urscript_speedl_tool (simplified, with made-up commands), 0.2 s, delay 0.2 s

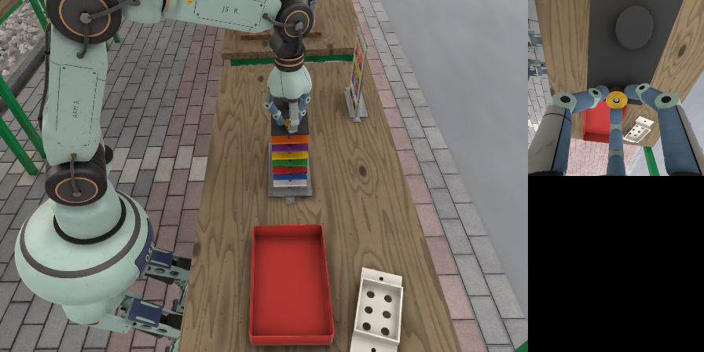R 30 577 705, 0 100 -1, 94 0 -34, 26, tips 0 -20 147, 19 11 147, -19 11 147. Base. Camera 823, -4 73 68, 100 5 0

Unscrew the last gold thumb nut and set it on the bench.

speedl(in_tool([0.000, 0.001, 0.003, 0.00, 0.00, -0.24]), a=5)
rq_move(238)
set_thumb([0.000, 0.028, -0.010])
set_index([-0.031, -0.020, -0.014])
set_middle([0.036, -0.017, -0.014])
set_base([0.000, 0.000, 0.00])
